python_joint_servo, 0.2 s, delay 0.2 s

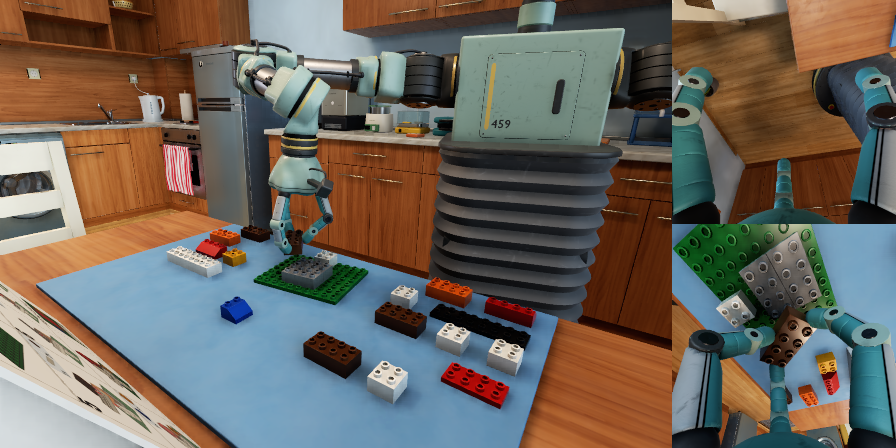R joints 103 69 -114 122 -125 98 -90, 387 -374 824, -1 -9 -100, 38 -92 7, 47, tips 0 -18 141, 36 11 145, -37 11 145. L joints 112 50 -96 95 -118 124 -87, 496 300 1010, 0 0 -100, 0 -100 0, 142, tips 0 82 147, 71 -41 147, -71 -41 147. Torso joints 276. Base. Camera 945 -98 1050, -90 -32 -31, -34 94 0
right.servo_j([1.791, 1.204, -1.987, 2.123, -2.182, 1.713, -1.563])
right.gripper.move(0.047)
right.move_thumb(0.000, -0.018, 0.141)
right.move_index(0.036, 0.011, 0.145)
right.move_middle(-0.037, 0.011, 0.145)
left.servo_j([1.953, 0.869, -1.674, 1.659, -2.060, 2.157, -1.522])
left.gripper.move(0.142)
left.move_thumb(0.000, 0.082, 0.147)
left.move_index(0.071, -0.041, 0.147)
left.move_middle(-0.071, -0.041, 0.147)
torso.move(0.276)
base.move(0.000, 0.000, 0.000)

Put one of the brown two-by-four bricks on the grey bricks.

right.servo_j([1.714, 1.045, -1.907, 2.082, -2.203, 1.752, -1.109])
right.gripper.move(0.032)
right.move_thumb(0.000, -0.013, 0.138)
right.move_index(-0.001, 0.003, 0.130)
right.move_middle(0.000, 0.003, 0.130)
left.servo_j([1.953, 0.870, -1.673, 1.661, -2.059, 2.157, -1.521])
